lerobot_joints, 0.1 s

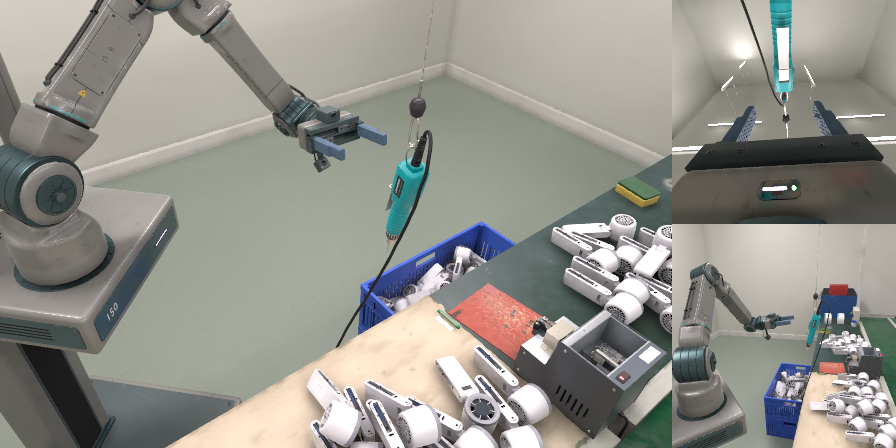R joints -67 46 -28 108 -83 82 -32, 558 194 1135, 70 -70 16, 71 70 -2, 82. Torso joints 575. Camera 635 -593 1593, -12 77 -63, 99 16 1
{"j1.pos": -67.5, "j2.pos": 45.6, "j3.pos": -28.5, "j4.pos": 108.3, "j5.pos": -83.2, "j6.pos": 81.7, "j7.pos": -31.8, "grip.pos": 75, "t1.pos": 574.5}

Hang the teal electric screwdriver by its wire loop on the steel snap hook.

{"done": true}
